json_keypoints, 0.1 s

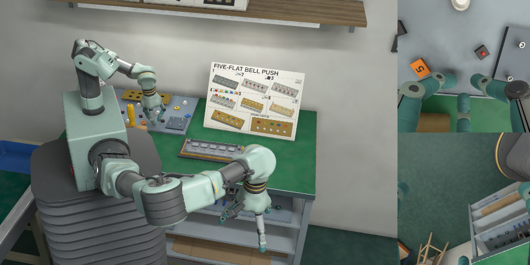R 383 -437 276, 0 0 -100, 0 100 0, 142, tips 0 -82 147, 71 41 147, -71 41 147. L 302 469 45, 10 1 -99, 98 17 10, 21, tips 0 19 147, 16 -9 147, -16 -9 147. Base. Camera -16 -1226 1254, 24 76 -60, 95 -30 0
{"right": {"points": [383.3, -437.2, 396.4, 383.1, -518.1, 276.3, 383.2, -356.0, 276.5], "thumb": [0.0, -81.8, 146.7], "index": [70.7, 40.8, 146.7], "middle": [-70.7, 40.8, 146.7]}, "left": {"points": [289.8, 468.1, 164.5, 322.2, 472.6, 47.2, 281.9, 465.8, 43.0], "thumb": [0.0, 18.7, 146.7], "index": [15.9, -9.3, 146.5], "middle": [-15.9, -9.3, 146.5]}, "base": [0.0, 0.0, 0.000]}

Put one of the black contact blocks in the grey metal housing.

{"right": {"points": [383.3, -437.2, 396.4, 383.2, -518.1, 276.3, 383.4, -356.0, 276.5]}, "left": {"points": [295.8, 472.0, 170.3, 328.2, 476.6, 53.0, 287.8, 469.8, 48.8], "thumb": [0.0, 18.8, 146.7], "index": [16.2, -9.6, 146.7], "middle": [-16.2, -9.5, 146.7]}, "base": [0.0, -0.1, -0.001]}
